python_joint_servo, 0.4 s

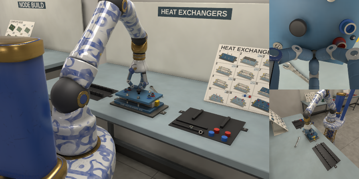R joints 18 36 12 89 -8 55 -55, 566 -85 70, 0 1 -100, 62 78 1, 7, tips 0 -11 132, 10 6 133, -11 6 132. Torso joints 504. Base. Camera -546 -354 496, 91 24 -35, 25 -97 -1
arm.servo_j([0.320, 0.634, 0.215, 1.553, -0.143, 0.969, -0.966])
arm.gripper.move(0.007)
arm.move_thumb(0.000, -0.011, 0.132)
arm.move_index(0.010, 0.006, 0.133)
arm.move_middle(-0.011, 0.006, 0.132)
torso.move(0.504)
base.move(0.000, 0.000, 0.000)

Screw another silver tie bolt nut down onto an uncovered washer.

arm.servo_j([0.172, 0.626, 0.000, 1.555, 0.012, 0.956, -0.153])
arm.gripper.move(0.000)
arm.move_thumb(0.000, -0.006, 0.129)
arm.move_index(0.001, 0.001, 0.127)
arm.move_middle(-0.002, 0.001, 0.127)
